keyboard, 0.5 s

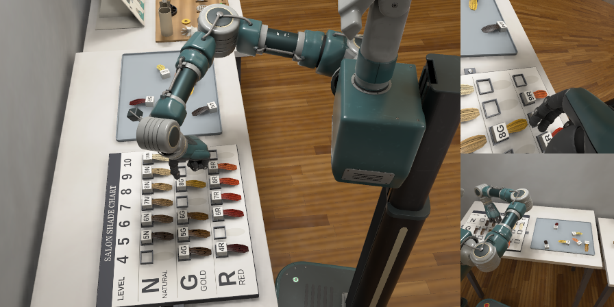R -114 949 840, -13 99 -1, 69 10 72, 35, tips 14 22 124, 24 72 125, 6 72 125, -10 40 66, -22 39 60. Base. Camera 1070, 0 73 69, 100 0 0

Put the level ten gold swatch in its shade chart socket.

> a85 r30 w129 k2 e58 j16
